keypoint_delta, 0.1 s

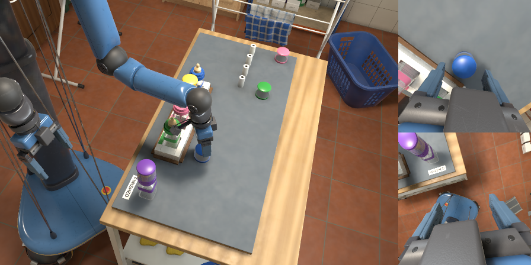R -318 840 527, 30 95 -13, -40 0 -92, 94. L 89 1013 721, 14 99 3, 24 0 -97, 76. Base. Camera 1950, 6 80 60, 100 -7 0

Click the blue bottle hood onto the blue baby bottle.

R500500500 L501508500499499500499500500 B500500500
